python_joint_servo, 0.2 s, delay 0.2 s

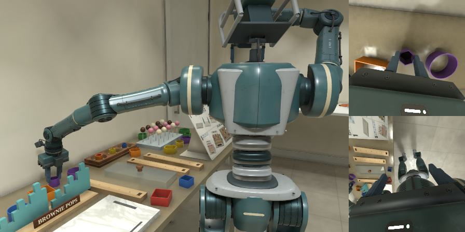R joints 141 15 -90 94 -39 98 -97, 288 2 501, 0 0 -100, 0 -100 0, 110. L joints 106 118 -131 50 -77 53 -5, 32 808 36, 9 18 -98, 89 -46 -1, 36. Torso joints 477. Base. Camera -909 113 527, 96 17 -21, 17 -99 -2
right.servo_j([2.464, 0.258, -1.569, 1.640, -0.686, 1.718, -1.689])
right.gripper.move(0.110)
left.servo_j([1.844, 2.056, -2.284, 0.880, -1.346, 0.925, -0.090])
left.gripper.move(0.036)
torso.move(0.477)
base.move(0.000, 0.000, 0.000)

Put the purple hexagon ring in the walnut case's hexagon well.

right.servo_j([2.461, 0.261, -1.571, 1.647, -0.689, 1.712, -1.687])
left.servo_j([1.702, 2.105, -2.088, 1.027, -1.414, 0.989, 0.013])
left.gripper.move(0.031)
torso.move(0.479)
